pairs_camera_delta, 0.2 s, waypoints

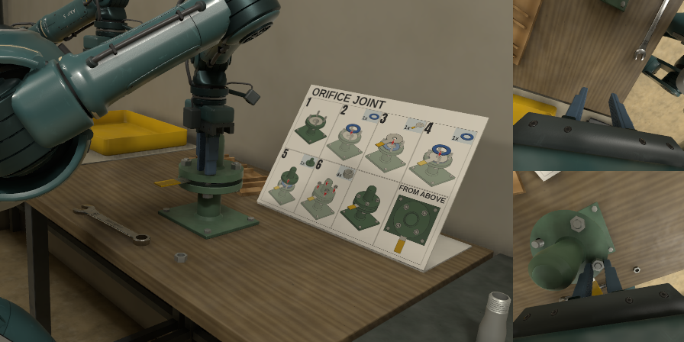R -95 -9 1030, -6 96 27, 55 26 -79, 21. L -323 -175 1203, -7 96 28, -61 18 -77, 40. Base. Camera 412, 8 -96 -28

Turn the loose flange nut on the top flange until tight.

R: position x=+1 y=+1 z=-2 rotation rx=+1.4 ry=-17.2 rz=-5.0 grip=+13 | L: position x=+0 y=+0 z=+0 grip=+1 | base forward=+0 left=+0 turn_left=+0.0
